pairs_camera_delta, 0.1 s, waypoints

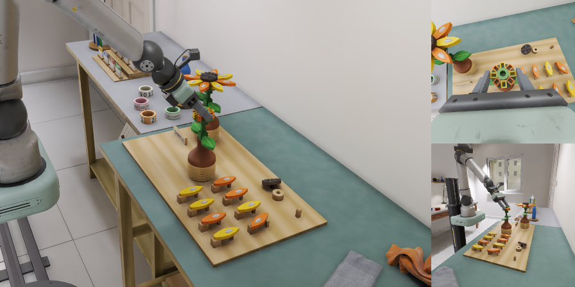R -34 -88 1288, 57 53 62, 39 49 -78, 56. Base. Camera 816, 5 -85 -52

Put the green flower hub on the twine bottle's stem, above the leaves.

position x=-1 y=+15 z=+9 rotation rx=+0.0 ry=+0.0 rz=+1.2 grip=-10 | base forward=+0 left=+0 turn_left=+0.0
